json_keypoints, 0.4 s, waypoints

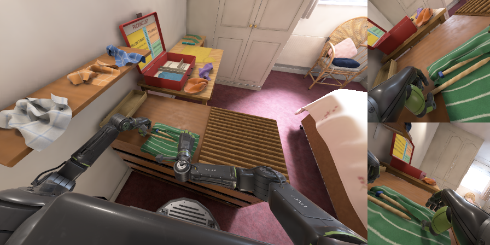R 454 105 732, 58 22 -79, 82 -8 57, 35, tips 14 21 124, 22 72 125, 4 72 125, -13 73 122, -28 75 110. L 477 322 709, 0 -6 -100, -99 12 -1, 9, tips 17 -29 107, 18 -65 108, 6 -43 74, -10 -40 66, -21 -39 60. Base. Head 12 50. Camera 97 18 1314, 63 13 -77, 21 -98 0
{"right": {"points": [385.0, 78.9, 826.6, 431.5, 107.2, 716.1, 476.6, 102.7, 747.9], "thumb": [14.5, 21.5, 123.9], "index": [21.5, 71.7, 125.1], "middle": [3.7, 71.9, 125.1], "ring": [-12.6, 72.8, 121.7], "little": [-27.8, 75.1, 109.6]}, "left": {"points": [477.5, 329.6, 829.2, 462.7, 324.3, 709.3, 492.0, 320.7, 709.5], "thumb": [17.4, -29.3, 106.5], "index": [17.5, -64.5, 107.7], "middle": [5.9, -43.0, 74.0], "ring": [-9.7, -40.4, 65.8], "little": [-21.2, -38.9, 59.8]}, "base": [0.0, 0.0, 0.000], "head": [0.208, 0.872]}

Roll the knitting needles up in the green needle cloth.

{"right": {"points": [385.1, 78.9, 826.5, 431.5, 107.2, 716.0, 476.8, 102.7, 747.8], "thumb": [14.6, 21.7, 123.9], "index": [21.5, 71.3, 125.1], "middle": [3.8, 71.5, 125.1], "ring": [-12.6, 73.0, 121.7], "little": [-27.8, 75.2, 109.5]}, "left": {"points": [477.2, 331.9, 807.4, 462.5, 326.8, 687.5, 491.8, 323.2, 687.7], "thumb": [17.5, -29.3, 106.8], "index": [17.3, -64.5, 107.6], "middle": [5.8, -43.1, 74.1], "ring": [-9.8, -40.2, 65.9], "little": [-21.0, -38.9, 59.8]}, "base": [-0.1, 0.0, 0.000], "head": [0.206, 0.872]}
